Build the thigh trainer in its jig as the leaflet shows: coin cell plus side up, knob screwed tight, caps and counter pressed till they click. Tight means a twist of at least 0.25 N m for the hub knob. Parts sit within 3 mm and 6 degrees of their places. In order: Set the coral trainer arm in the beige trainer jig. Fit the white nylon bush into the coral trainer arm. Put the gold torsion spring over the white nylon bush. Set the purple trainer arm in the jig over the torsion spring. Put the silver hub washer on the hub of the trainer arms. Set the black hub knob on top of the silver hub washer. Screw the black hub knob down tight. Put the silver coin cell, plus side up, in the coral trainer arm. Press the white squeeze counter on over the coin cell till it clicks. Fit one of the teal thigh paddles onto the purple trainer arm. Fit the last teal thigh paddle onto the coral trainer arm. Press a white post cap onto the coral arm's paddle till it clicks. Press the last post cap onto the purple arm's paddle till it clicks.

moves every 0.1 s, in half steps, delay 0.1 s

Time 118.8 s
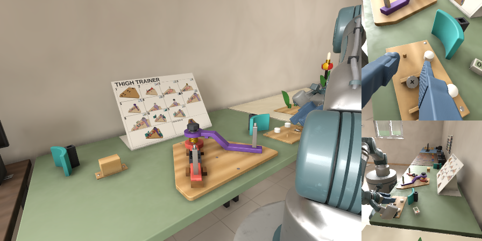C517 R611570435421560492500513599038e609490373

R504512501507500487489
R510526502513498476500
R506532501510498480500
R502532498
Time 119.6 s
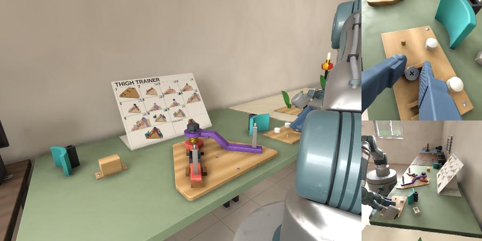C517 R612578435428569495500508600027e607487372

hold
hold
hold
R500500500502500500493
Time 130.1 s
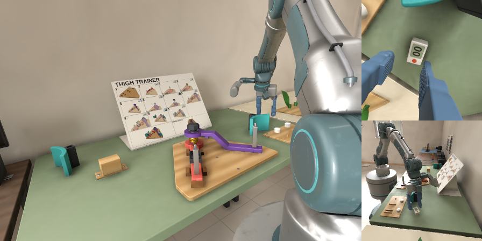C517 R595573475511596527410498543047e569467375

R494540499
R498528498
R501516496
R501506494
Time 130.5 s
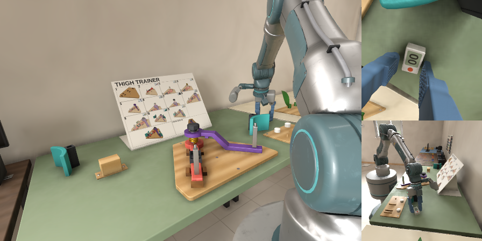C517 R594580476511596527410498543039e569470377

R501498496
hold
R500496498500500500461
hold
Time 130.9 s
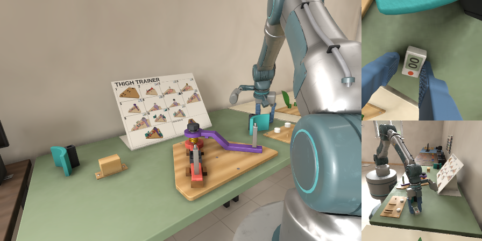C517 R594581475511596527410498543039e569470378

hold
hold
hold
hold
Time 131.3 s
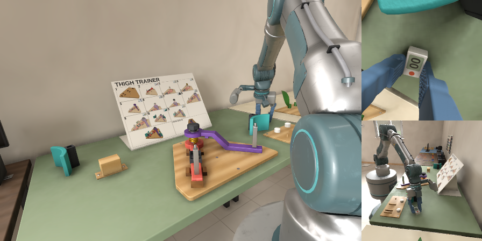C517 R595581475511596527410498543028e569470378

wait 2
R498466498
R496434497
R492402490
R482396480
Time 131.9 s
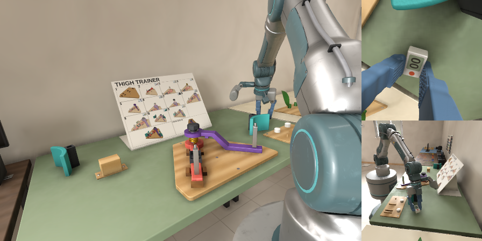C517 R594575475511596527410498543028e569468375

R456410457
R432440434
R416462418500498500500
R413474414
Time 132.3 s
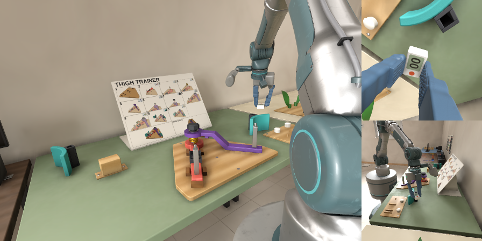C517 R586558467511596527410498543028e564456364

R411482413498496502500
R411488413498494502500
R411492413498494502500
R411492413498494502500
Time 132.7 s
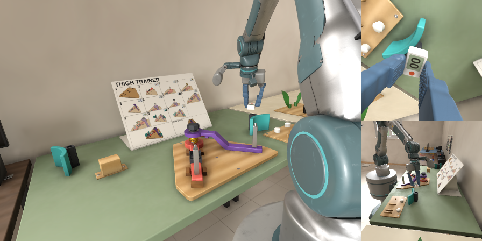C517 R568554449511596528409498541028e556445348

R411494413498492502500
R411496413500490502500
R409498413500490502500
R409500413498488502500
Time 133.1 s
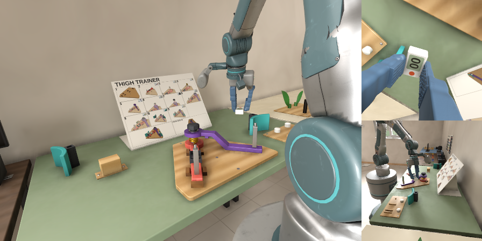C517 R550553431509596528407498536028e550439333

R411502413498486502500
R411504415500484502500
R409504413500484502500
R409506413498482502500
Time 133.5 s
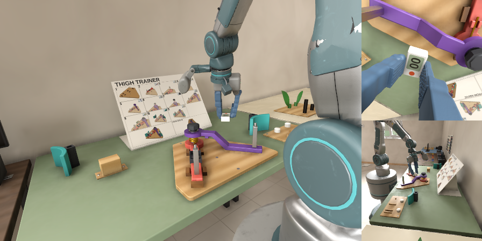C517 R532553413506596529404498527028e548436320

R411512413498480502500
R411518415498478502500
R414528420500478502500
R423538428500480502500
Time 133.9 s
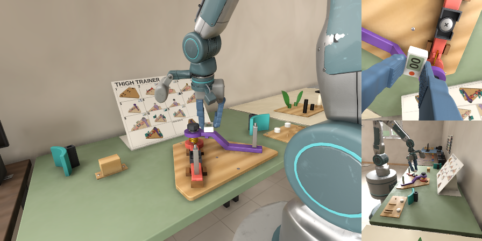C517 R514556395503596529401499513028e547435311

R448546451498486502500
R476548475498492502500
R493532493
R498510498
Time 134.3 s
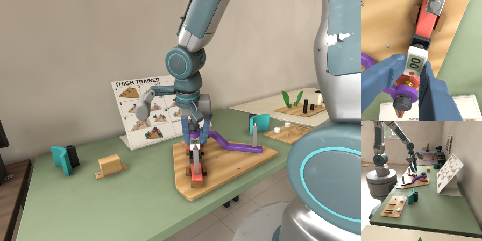C517 R503565385500596529400499503028e544435313

R500498498500500502500
hold
hold
hold
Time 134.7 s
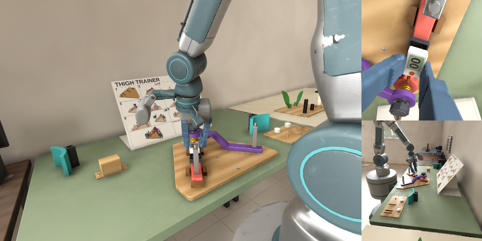C517 R503566384499596529400498503028e543435314

hold
R502498498
R504498501
hold
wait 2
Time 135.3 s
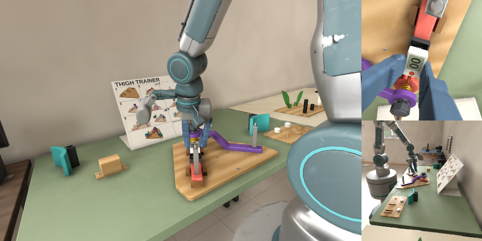C517 R503566385499596529400498503028e543435314

R500504498503500505500
R502510500506498509500
R502512500506498509500
R500512500505500507500
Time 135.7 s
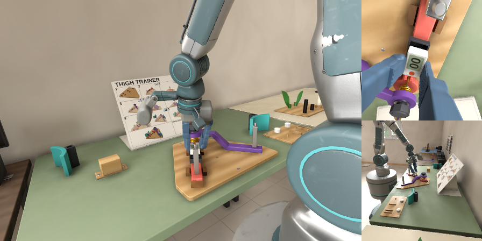C517 R503568385495595531400495502028e543435314

R500510498
R502506498
R503502496
R505500495500500498500
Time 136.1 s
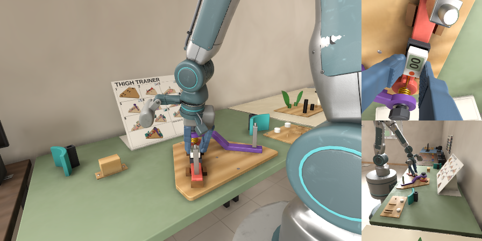C517 R503570385493594533400492502028e543435315

R503502496495500493500
R500504498492500488500
R500506500494500491500
hold
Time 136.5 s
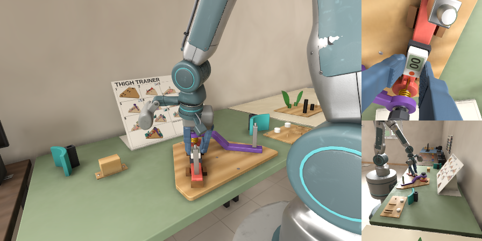C517 R503571385497595530400496502028e541436317

R502500498
hold
hold
hold
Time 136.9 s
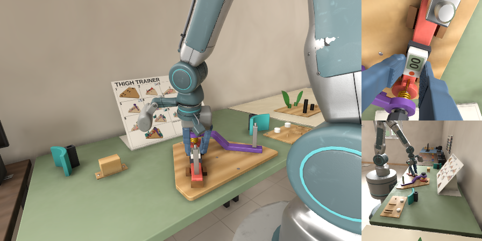C517 R503572385498596529400498502028e540436318

R500504500
R502510500
R502514500
R502520502
R502524502
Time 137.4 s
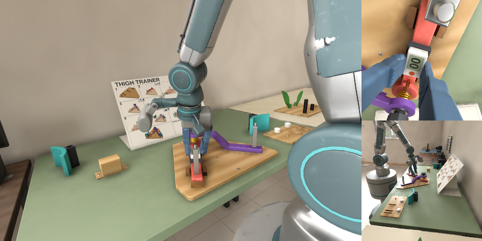C517 R503572385499596529400498502028e540436319

R502528502
hold
R502526502
R502516502
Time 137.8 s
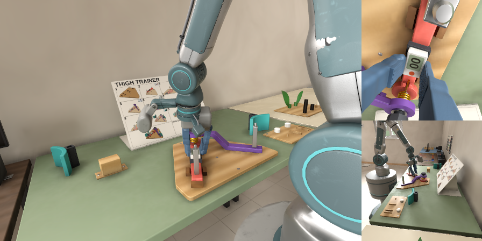C517 R503572385499596529400498502028e539436319

R500506500
R500498500
R500492498
R500490498
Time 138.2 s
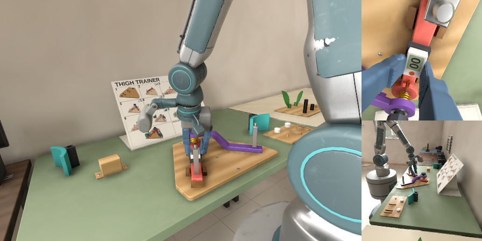C517 R503572385499596529400498502028e540436318

hold
hold
hold
R500498498
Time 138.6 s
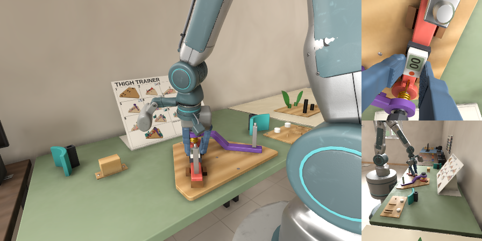C517 R503572385498596528400497502028e540436318

R500502498502502498500
hold
R502498498500502500512
hold
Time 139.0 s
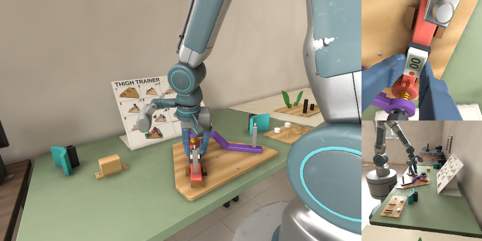C517 R503572385499596529400498503028e539436318

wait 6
R502500498
hold
hold
R502498498
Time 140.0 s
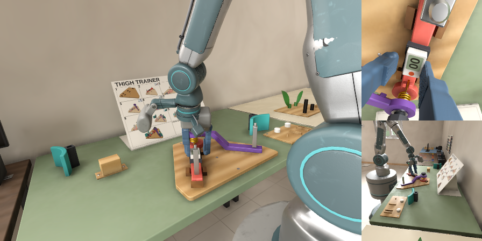C517 R503572385499596529400498504040e539436318

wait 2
R500498498
R498492500
R500468502
R509442508504504503519
R536436534507518505500
R563446563512530511500
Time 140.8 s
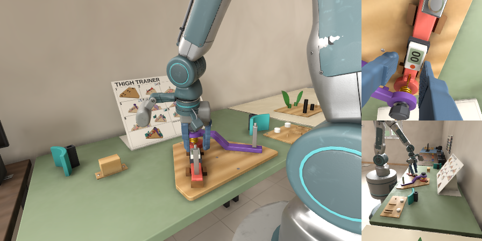C517 R503566385499595530400497505043e543435314

R579462583512538511500
R587472586513540509500
R591482585511540506500
R591486585509538506500
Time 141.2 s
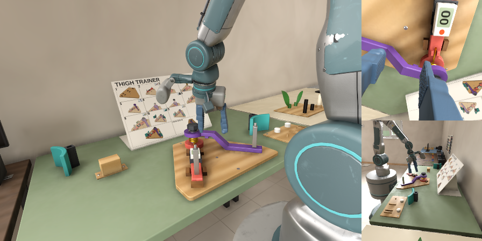C517 R517558401500593537405489528059e547435313

R591488585505538505500
R591490585501536504500
R592494583497536504500
R592496581495534503500
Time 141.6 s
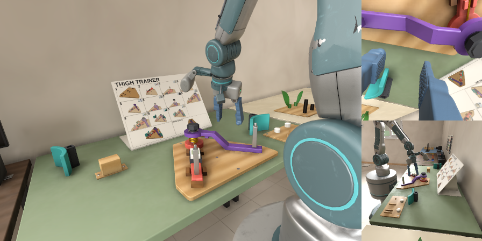C517 R536556419506592539416484552059e548436322

R592496581491532502500
R592496581487532502500
R590500581485532503500
R590502579481530502500
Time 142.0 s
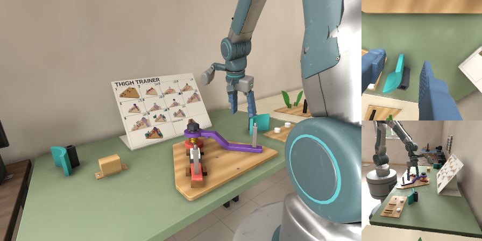C517 R554555436511595530431486571059e551441338

R587502574479528504500
R579504566479524504500
R556514546483516503500
R532522525490510500500
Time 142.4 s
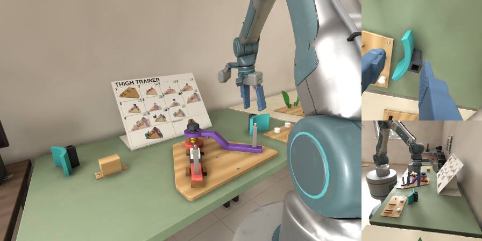C517 R572556452512599512448496585059e557452358

R511514508
hold
hold
R498498498
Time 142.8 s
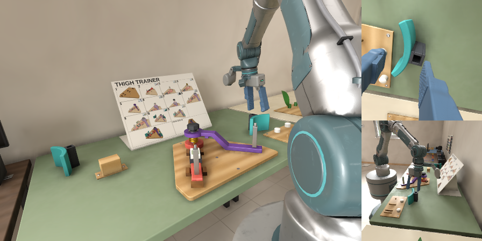C517 R576559456512599506452500588059e559456365

hold
hold
R496498497
hold
R496496497
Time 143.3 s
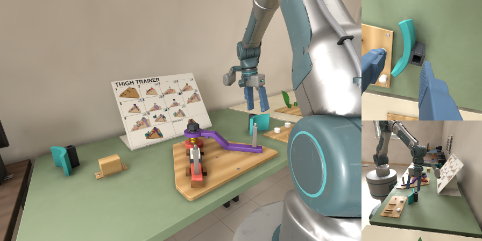C517 R576560456513599507452500587059e559456365

hold
hold
hold
R496512499500500502493
R493528503
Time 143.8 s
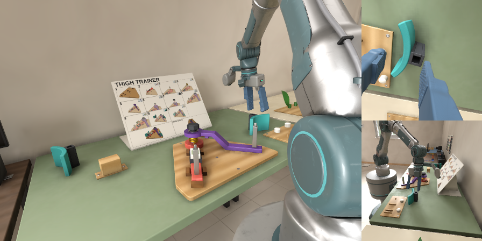C517 R576559456513599507451500587059e559456365

R496538501500500500500
R498536500
R498528498
R500520498
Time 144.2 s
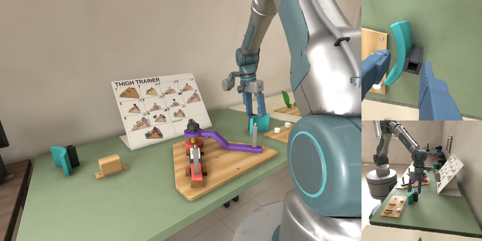C517 R575567456512599506452500587052e559459367

R501510496
R501502494
hold
hold
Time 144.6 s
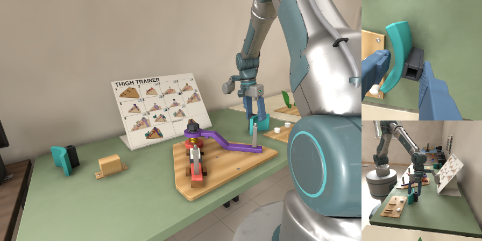C517 R576570456512599507451500587052e559460368

hold
R498496498500500500460
R498496498500500500460
R498496498500500500460
R498498498500500500490
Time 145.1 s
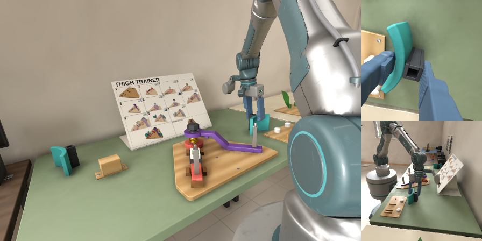C517 R576570456512599507452500587042e559459368

R498498498500500500490
R498498498500500500490
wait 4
R499466496500498500500
R498434491500494500500
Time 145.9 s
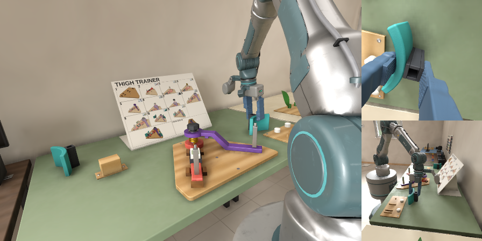C517 R576570455512599506451500587041e559459368

R492404476498480500500
R488396459496460501500
R480402437493438503500
R473418419491420504500
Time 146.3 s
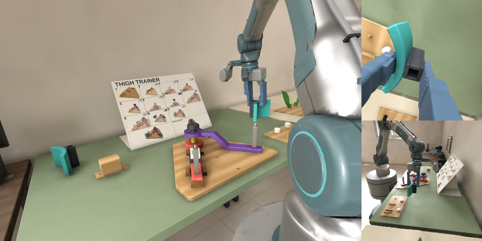C517 R574551450510599507434501575041e558452359

R471438409491410504500
R470454406493406503500
R470468406495406503500
R470476406495406503500
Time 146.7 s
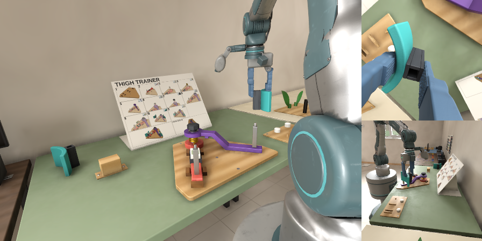C517 R568539431503600508402501519041e557442340

R471482407497404504500
R470486406499404504500
R470490406501406504500
R471494407501406504500
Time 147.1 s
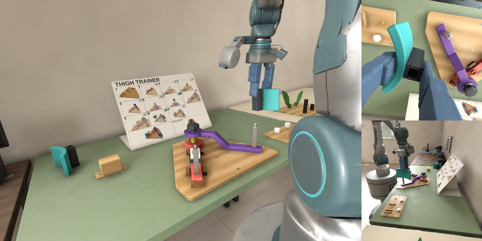C517 R562536412495600507412499452041e555436322

R474498413503410505500
R477500422503420505500
R483508444504444503500
R490514467502468500500
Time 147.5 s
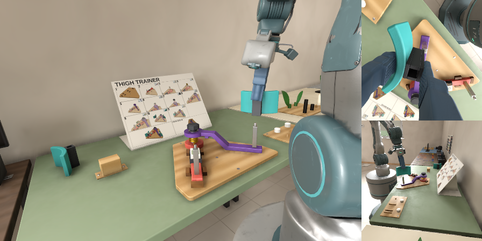C517 R557536395488599505456499410041e553434307

R494512487500486500500
hold
hold
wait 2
R498506500
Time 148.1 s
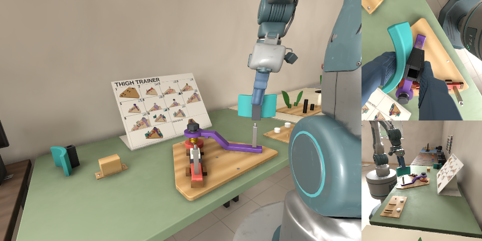C517 R556538393487599504465499406041e553434305

R496514499
R496522499
R498522498
R500518498
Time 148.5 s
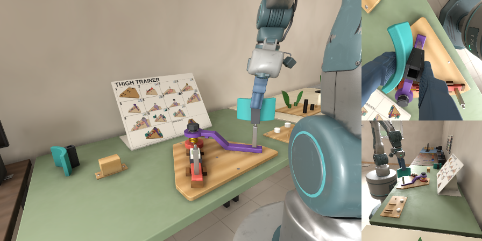C517 R556542393487599504465499406041e553434307

R500510498
R500506498
R500506498
hold
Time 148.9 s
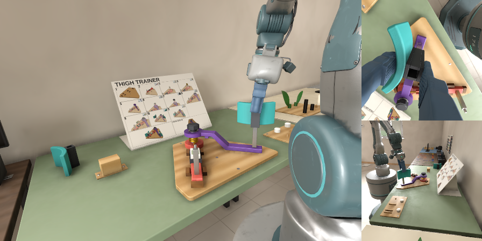C517 R556545393487599504465499407041e553434308

hold
hold
hold
R498516498
R498536498
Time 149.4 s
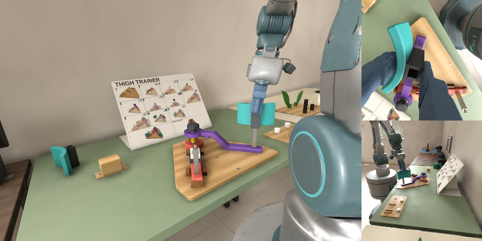C517 R556545393487599504465499407041e554434309

R500548498
R500548498
R500548498
R500544498
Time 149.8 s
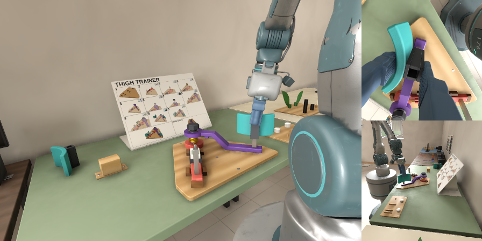C517 R556556393487599504465499406041e554435314

R498534498
R498522498
R500510498
hold
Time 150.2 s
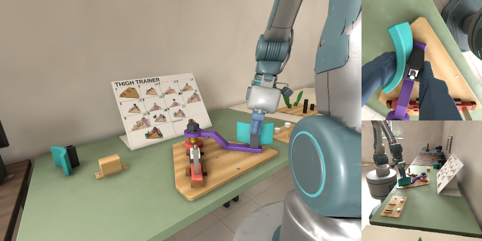C517 R556563393487599504465499406041e555436320

hold
hold
R498498498500500500512
hold
hold
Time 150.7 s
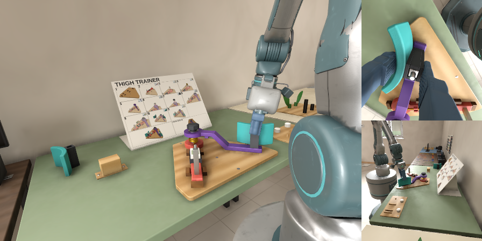C517 R556563393487599504465499407047e555436320

R500498498
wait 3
R499498496
R497492495
R497464495
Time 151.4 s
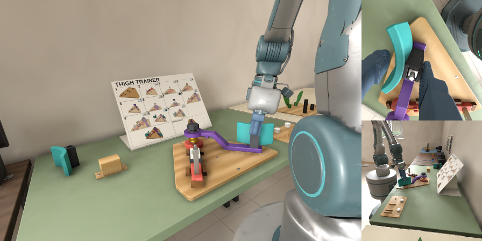C517 R556563393487599504465499407053e555436320

R490434498
R453426499506498499500
R412436503515496499506
R383454503518494502500
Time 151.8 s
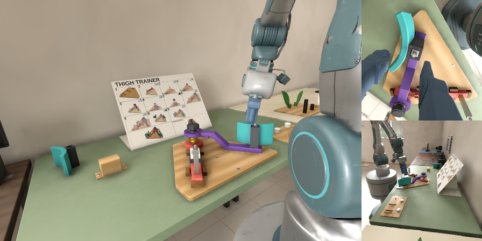C517 R549551393487599507465502406053e553434311

R373470504518494503500
R367482502517496507500
R365486502515496509500
R365490500512498513500
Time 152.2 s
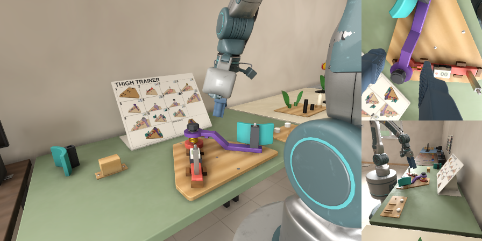C517 R523545394486597519468513406059e552434302

R365492502510498512500
R365494500507500514500
R366494498506502513500
R366496498503504515500
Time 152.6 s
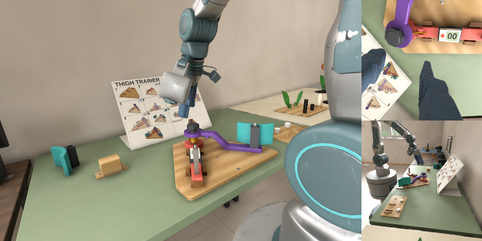C517 R496544394479595525467517407059e550434306

R366498498501504515500
R366500496498506512500
R367500494496508511500
R368500496496510511500
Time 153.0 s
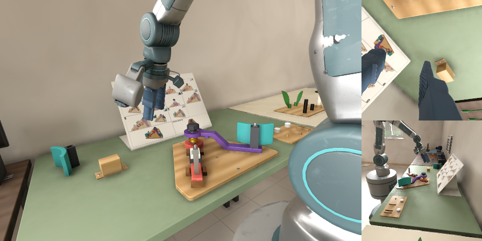C517 R468544393474593526462515409059e541435314

R368502496494510509500
R369504495493512507500
R369508495493514507500
R371510495491516506500
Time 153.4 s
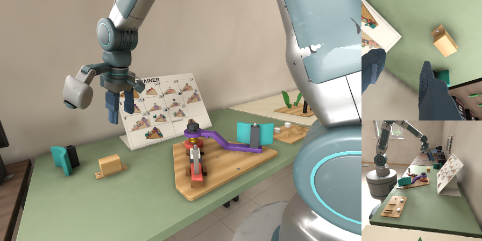C517 R440544393472593525453509412059e527440323

R373512495489518504500
R373516495490518500500
R374524496490518498500
R381536495490520498500
